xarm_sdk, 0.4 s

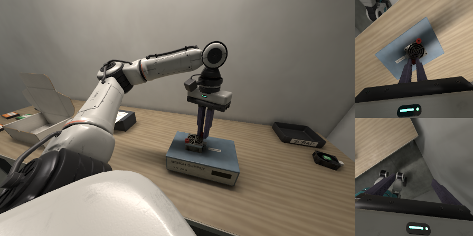R 397 -314 305, 0 0 -100, 0 -100 0, 128. L 406 305 127, 0 0 -100, -24 97 0, 14. Base. Head 54 30. Camera 122 73 400, 50 70 -50, 81 -58 0
right.set_servo_cartesian([396.6, -314.5, 304.9, -180.0, 0.0, 0.0])
right.set_gripper_position(850)
left.set_servo_cartesian([405.9, 305.4, 127.4, -180.0, 0.0, -165.9])
left.set_gripper_position(92)
base.move(0.0, 0.0, 0.0)
head.move(54.5, 30.2)

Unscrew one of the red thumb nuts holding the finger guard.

right.set_servo_cartesian([396.6, -314.4, 305.1, -180.0, 0.0, 0.0])
left.set_servo_cartesian([405.3, 304.6, 127.4, -179.9, 0.0, -116.0])
left.set_gripper_position(0)
base.move(-0.1, 0.0, 0.0)
